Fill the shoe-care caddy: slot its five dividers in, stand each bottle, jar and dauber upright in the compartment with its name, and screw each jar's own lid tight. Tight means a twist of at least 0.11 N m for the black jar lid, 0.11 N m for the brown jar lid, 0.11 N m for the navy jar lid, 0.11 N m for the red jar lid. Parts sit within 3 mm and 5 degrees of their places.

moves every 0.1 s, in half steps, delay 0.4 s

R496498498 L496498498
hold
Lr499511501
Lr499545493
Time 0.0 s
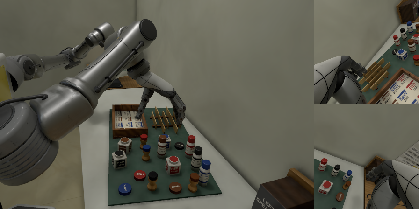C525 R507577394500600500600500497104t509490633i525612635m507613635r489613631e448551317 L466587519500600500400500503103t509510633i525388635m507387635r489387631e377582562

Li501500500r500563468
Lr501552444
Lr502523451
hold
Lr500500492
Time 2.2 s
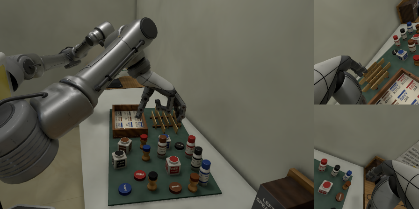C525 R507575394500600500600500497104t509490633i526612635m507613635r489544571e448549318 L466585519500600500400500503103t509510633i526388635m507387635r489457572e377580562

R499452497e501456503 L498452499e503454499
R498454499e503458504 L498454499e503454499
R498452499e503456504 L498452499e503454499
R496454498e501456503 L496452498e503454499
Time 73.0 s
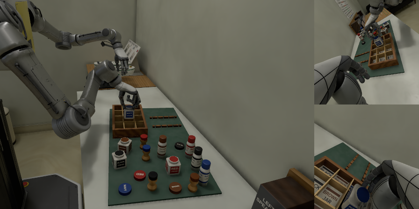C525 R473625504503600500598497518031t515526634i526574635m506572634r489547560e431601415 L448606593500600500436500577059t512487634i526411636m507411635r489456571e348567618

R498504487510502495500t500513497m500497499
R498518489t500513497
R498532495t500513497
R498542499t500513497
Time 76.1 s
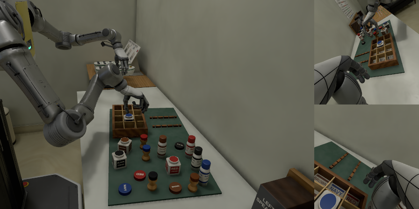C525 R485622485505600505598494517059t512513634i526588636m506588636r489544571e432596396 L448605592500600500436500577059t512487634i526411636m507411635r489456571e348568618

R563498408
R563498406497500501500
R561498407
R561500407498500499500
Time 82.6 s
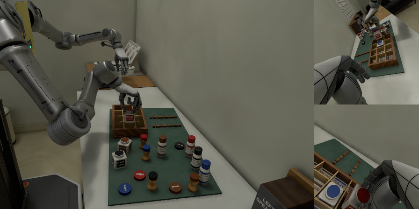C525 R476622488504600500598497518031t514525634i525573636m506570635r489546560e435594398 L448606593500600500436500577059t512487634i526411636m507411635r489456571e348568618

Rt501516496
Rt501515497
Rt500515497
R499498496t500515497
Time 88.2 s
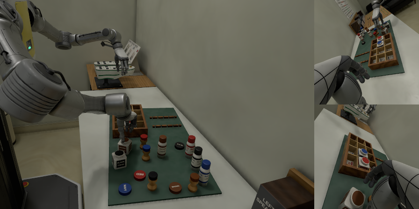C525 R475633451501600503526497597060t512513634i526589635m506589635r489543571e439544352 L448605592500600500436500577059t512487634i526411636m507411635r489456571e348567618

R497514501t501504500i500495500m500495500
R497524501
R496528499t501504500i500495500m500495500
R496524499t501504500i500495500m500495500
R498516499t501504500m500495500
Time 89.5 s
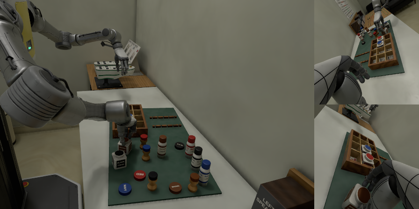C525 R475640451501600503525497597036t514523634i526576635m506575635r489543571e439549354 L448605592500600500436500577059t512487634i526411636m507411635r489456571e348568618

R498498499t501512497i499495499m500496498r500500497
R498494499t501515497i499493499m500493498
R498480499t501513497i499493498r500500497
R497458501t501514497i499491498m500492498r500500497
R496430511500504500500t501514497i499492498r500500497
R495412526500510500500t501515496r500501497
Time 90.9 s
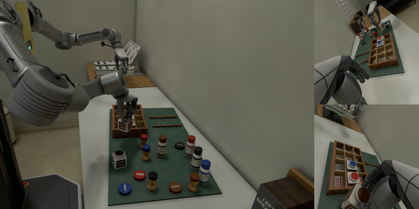C525 R473616469501600502551498586031t515526634i526574635m507572635r489545562e444557362 L448605592500600500436500577059t512487634i526411636m507411635r489456571e348568618

R486504618499558497500t501515497e509572684
R486512618499550497500t501515497e499554676
R486526610499540497500t501515497e487538655
R488540593499530497500t501515497e479528624
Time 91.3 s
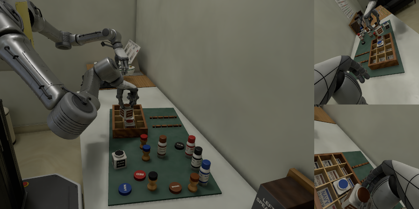C525 R472614488501600502581498559031t515526634i526574635m507572635r489547560e447576384 L448605592500600500436500577059t512487634i526411636m507411635r489456571e348568618

R492546559t500515497e481518572
R494544523500504500500t500515496e486512527
R497528501t500515496m499492497
Rt500515497
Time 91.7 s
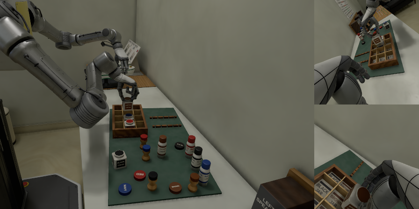C525 R470616512503600501597497525031t515526634i526574635m507572635r489547560e447588418 L448606593500600500436500577059t512487634i526411636m507411635r489456571e348567618

R498500499501500498500t500515497
Rt500515496m500493497
R498498499t500515496
Rt500515497
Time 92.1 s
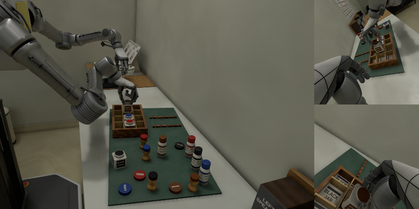C525 R469625520503600500598497518031t515526634i526574635m506572635r489547560e444591427 L448605592500600500436500577059t512487634i526411636m507411635r489456571e348567618

Rt500515497
R499498496t500515497
R500498494t500515497
Rt500515497
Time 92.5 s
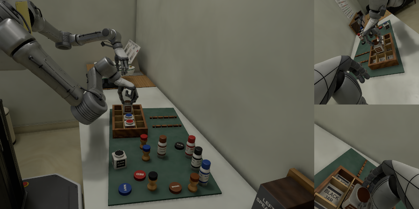C525 R469625520503600500598497518031t515526634i526574635m506571635r489547560e444591427 L448606593500600500436500577059t512487634i526411636m507411635r489456571e348567618

Rt500515497
Rt500515497m500493498
Rt500515497
R499498497502500501500t500515497i500493499
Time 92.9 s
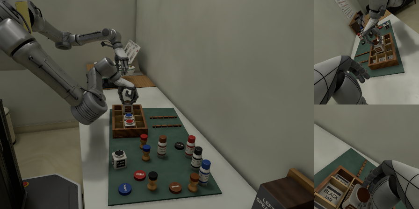C525 R469625520503600500598497518031t514526634i526574635m506571635r489547560e444591427 L448606593500600500436500577059t512487634i526411636m507411635r489456571e348567618

R501500496506498502500t500515496
R502508494506496502500t500515496
R502524494t499515496i499493498
R499536496t499514496
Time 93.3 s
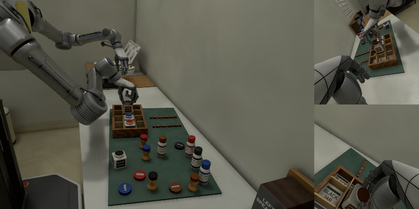C525 R469625520503600501598497518031t514526635i526574635m506572635r489547560e443591427 L448606593500600500436500577059t512487634i526411636m507411635r489456571e348567618

R499544497t499514497
R498538499t499514496
R499528497t499515497e496504499
R499516497t499515497e501500498
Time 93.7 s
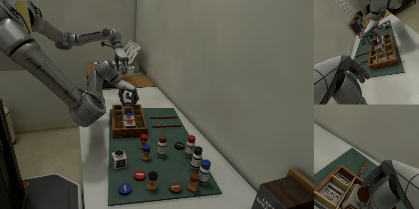C525 R470630519502600503598497520031t515526634i526574635m507572635r489547560e442592424 L448605593500600500436500577059t512487634i526411636m507411635r489456571e348567618

R499508496t499515497
R499500497t499515496
Rt499515496
Rt499515496
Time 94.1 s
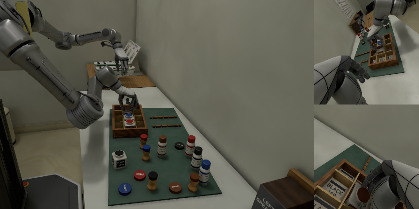C525 R470636519502600503598497520031t514526634i526574635m507571635r489547560e441594424 L448606593500600500436500577059t512487634i526411636m507411635r489456571e348568618

Rt499515497
Rt499515497
R498498499t499515497
Rt499515496
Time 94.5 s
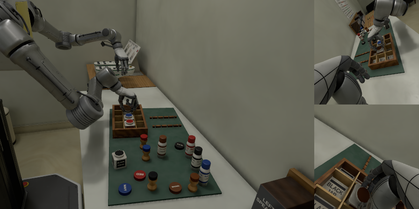C525 R470637519502600503598497520031t514526634i526574635m507571635r489547560e440594424 L448606593500600500436500577059t512487634i526411636m507411635r489456571e348568618

Rt499515496
Rt499515496
Rt499515497
Rt499512498i499495499m500494498
Rt500504499i500498499m500498499
R499500497t500500499i500501500m500501500
Rt500499500
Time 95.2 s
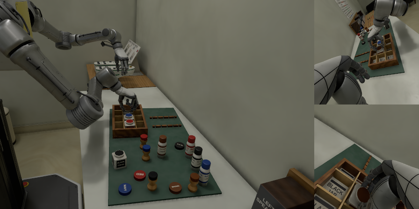C525 R470637519502600503598497520031t514526634i526574635m507571635r489547560e440594424 L448606593500600500436500577059t512487634i526411636m507411635r489456571e348568618

Ri500501500m500501500
Rt500499500i500501500m500501500
Rt500498500i500503500m500503500
R499498497t499494499i500506500m500509500r500499503
R499494497t499492500i499509500m500515500r500499505
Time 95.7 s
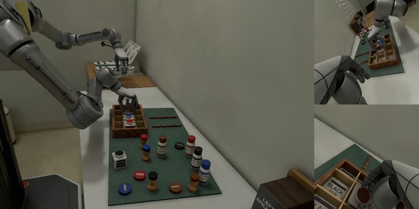C525 R470637520502600503598497520035t514524634i527576635m507573635r489547560e440594424 L448606593500600500436500577059t512487634i526411636m507411635r489456571e348568618

R499478496t499491500i499510500m500517500r500499506
R500460489m500508500r500499506
R500456460500496500500r500498505
R500462423500490500500m500498500r500498504e515482423
R503476397500486500500e511476391
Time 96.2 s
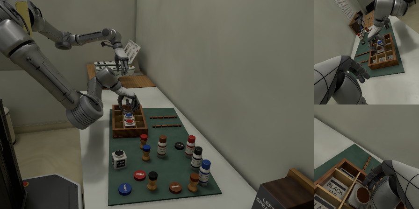C525 R470635519502600503598497520055t513516634i526585635m507588635r489546565e441594424 L448606593500600500436500577059t512487634i526411636m507411635r489456571e348568618

R504488389500482500500e505470379
R502496386497476501500t500501500e498462370
R502498386497472501500e492452368
R502500386498470499500e485438363
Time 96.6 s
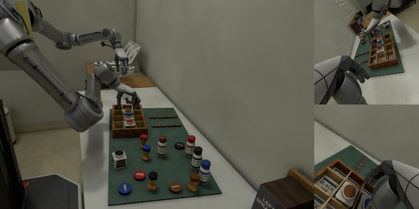C525 R470628509502600503597497524060t512512634i526588635m507589635r489544570e442592416 L448606593500600500436500577059t512487634i526411636m507411635r489456571e348568618

R502500386500468500500e481424364
R503500384500464500500
R503500384500464500500
R502498386500466500500
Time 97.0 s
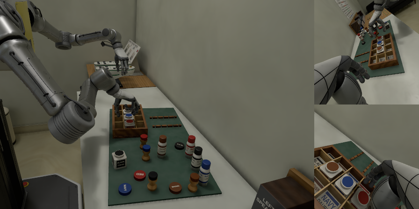C525 R471627486502600503591497541060t512513634i526588635m507589635r489543571e442584389 L448606593500600500436500577059t512487634i526411636m507411635r489456571e348568618

R502498386500468500500
R502500386500472500500
R504502387500478500500e466396435
R503508391500482500500
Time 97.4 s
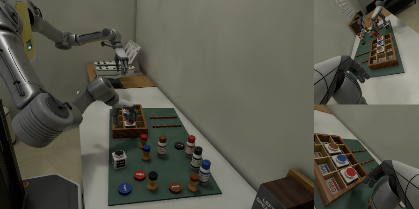C525 R471628460502600502576497565060t512513634i526588635m507589635r489543571e434562357 L448605592500600500436500577059t512487634i526411636m507411635r489456571e348567618

R504514400500486500500
R501520426500490500500
R500524453
R499518480
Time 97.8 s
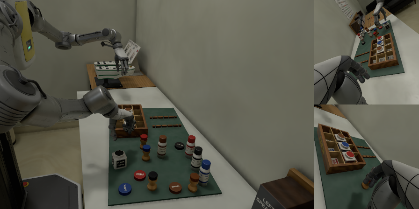C525 R472628437502600502564497577059t512513634i526588635m507589635r489543571e426542342 L448605592500600500436500577059t512487634i526411636m507411635r489456571e348567618

hold
R498500499
hold
Rt500501500i500499500m500499500
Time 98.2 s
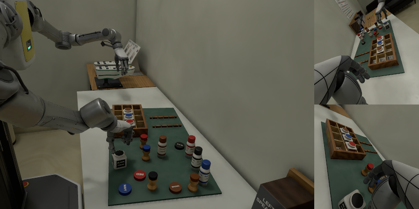C525 R472632427502600503560496580059t512513634i526588635m507589635r489543571e422537338 L448605592500600500436500577059t512487634i526411636m507411635r489456571e348567618

R497506501500498500500t501505500i500495500m500495500
R497514503
R497522503t501505500i500495500m500495500
R497528501t501504500i500495500m500495500
R498526499t501504500i500495500m500495500
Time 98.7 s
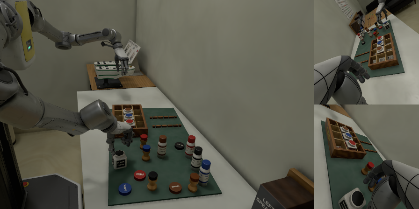C525 R472633426502600503560497580056t513514634i525587635m507587635r489543571e422538338 L448605592500600500436500577059t512487634i526411636m507411635r489456571e348567618

R498518499t501503500i500495500m500495500
R498508499t501503500i500495500m500495500
R498504499t501504500i500495500m500495500
Ri500495500m500495500
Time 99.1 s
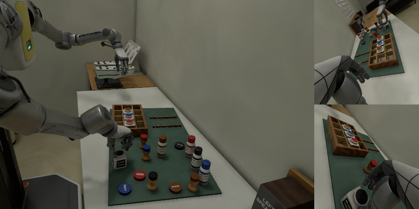C525 R472638427502600503560497580045t514520634i525581635m507581635r489543571e422542339 L448605592500600500436500577059t512487634i526411636m507411635r489456571e348567618

Rt501504500i500499500m500495500
Rt501505500m500495500
Rm500501500
Rt501506500
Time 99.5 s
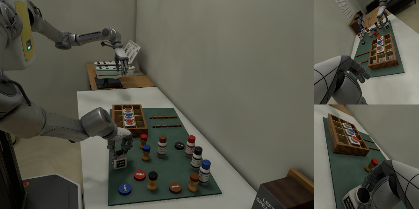C525 R472640427502600502560497580037t514522634i526575636m507574635r489543571e421544340 L448605592500600500436500577059t512487634i526411636m507411635r489456571e348567618

R498502499t501507500
R497500501
R497498501t501508500i500499500
R497484501t501508500
R497464501t500504499i500497499m500498499
R497436514t501508498i499494499m500495499r500500499
R497416533500502500500t501511497i499492498m500493498r500500497
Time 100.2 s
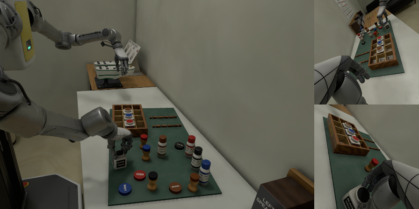C525 R472639427502600502560497580034t514525635i526576636m507575636r489543571e422543340 L448605592500600500436500577059t512487634i526411636m507411635r489456571e348568618

R496416560t501513496
R493428585500504500500t501514496i499492498r500500497
R491446603500504500500t501516496m500494498r500500497
R493460610500504500500t501515496i499492498r500500497e563550554
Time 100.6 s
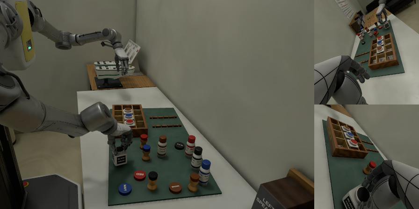C525 R472631429502600503560497580032t515527635i526576636m507574635r489543570e423536339 L448605592500600500436500577059t512487634i526411636m507411635r489456571e348567618

R491472616500506500500t501515496r500501497e568568571
R492478618500508500500t501515496r500501497e569574582
R490484617500508500500t501515497r500501497e564576593
R492488618501508498500t501515497r500501497e560574604
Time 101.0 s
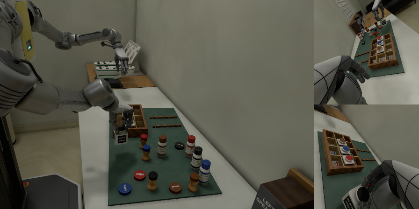C525 R471618446502600502562497578031t515528634i526575635m507573635r489543566e433541346 L448605592500600500436500577059t512487634i526411636m507411635r489456571e348567618

R491494616501510498500t501515497e553572612
R491496616500510500500t501515496r500501499e549564619
R491496616500508500500t501515496r500501499e543556624
R492496618501508498500t501515496e535546627
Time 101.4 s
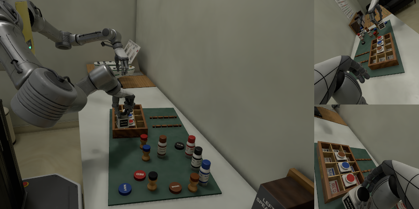C525 R470614471502600502566497575030t515528634i526575635m507573635r489545562e447556365 L448605592500600500436500577059t512487634i526411636m507411635r489456571e348567618

R492498618501508498500t501515496e528538629
R491498616501508498500t501515496e521530626
R491502614503506499500t501515496e513526624
R492508612503504499500t501515496e504520618
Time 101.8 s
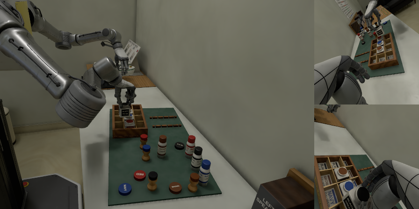C525 R469614495502600502571498570030t515528634i526575635m507573635r489546560e456568390 L448606592500600500436500577059t512487634i526411636m507411635r489456571e348568618

R492522605501504498500t501515496e495520611
R492536593t501515496e485520596
R496544558503502499500t500514496e481522559
R498542523t500514497e484520522
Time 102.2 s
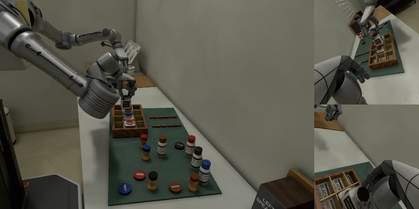C525 R467614516502600501574497567030t515528634i526575635m507573635r489546560e458572410 L448606593500600500436500577059t512487634i526411636m507411635r489456571e348568618

R500530500t500515497
Rt500515497
Rt500515496
Rt500515496
